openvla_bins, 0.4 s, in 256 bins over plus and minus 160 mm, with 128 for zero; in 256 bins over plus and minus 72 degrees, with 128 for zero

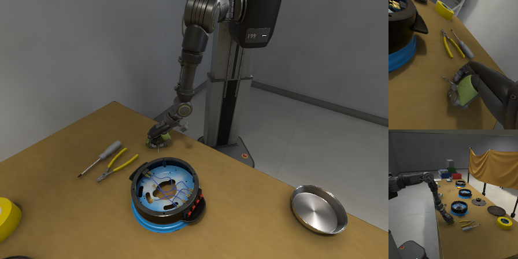R -151 77 792, -1 84 55, -100 4 -8, 3, tips 19 38 96, 21 64 97, 7 50 71, -12 46 64, -26 44 58. Camera 579, 2 -75 -66

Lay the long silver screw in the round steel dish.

128 129 129 128 128 128 0 128 131 128 129 123 127 128 128 128 128 128 128 128 128 128
